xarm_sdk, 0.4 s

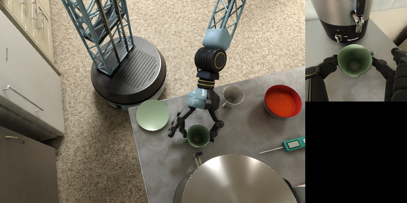R 710 -414 938, 30 -76 -57, -93 -37 0, 73, tips 0 -53 176, 30 97 175, 0 43 178, -30 97 175. Camera 697 -659 1749, -23 31 -92, 85 52 -4
arm.set_servo_cartesian([710.1, -414.4, 937.9, 179.6, -55.4, -67.8])
arm.set_gripper_position(407)
arm.move_thumb(0.0, -53.0, 176.0)
arm.move_index(30.3, 97.3, 175.1)
arm.move_middle(0.0, 43.1, 177.7)
arm.move_ring(-30.3, 97.3, 175.1)

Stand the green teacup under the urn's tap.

arm.set_servo_cartesian([707.2, -449.2, 934.3, 179.2, -55.6, -51.7])
arm.set_gripper_position(323)
arm.move_thumb(0.0, -36.4, 174.3)
arm.move_index(30.3, 94.2, 175.8)
arm.move_middle(0.0, 20.4, 173.4)
arm.move_ring(-30.3, 94.2, 175.8)
